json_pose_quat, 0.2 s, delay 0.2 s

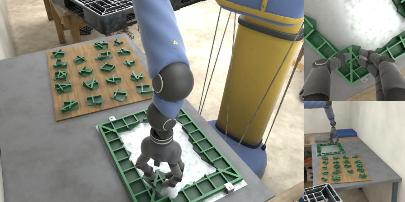R 861 132 53, -1 -1 -100, -48 88 -1, 25, tips 0 -24 176, 15 23 178, -15 23 178. Base. Camera 1216 430 754, -55 -52 -65, -68 73 0
{"arm": {"position": [0.861, 0.132, 0.053], "rotation": [0.007, 0.247, -0.969, 0.006], "gripper": 0.025, "thumb": [0.000, -0.024, 0.176], "index": [0.015, 0.023, 0.178], "middle": [-0.015, 0.023, 0.178]}, "base": [0.000, 0.000, 0.000]}

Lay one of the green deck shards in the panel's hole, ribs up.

{"arm": {"position": [0.861, 0.133, 0.042], "gripper": 0.010, "thumb": [0.000, -0.016, 0.174], "index": [0.015, 0.017, 0.176], "middle": [-0.015, 0.016, 0.176]}}
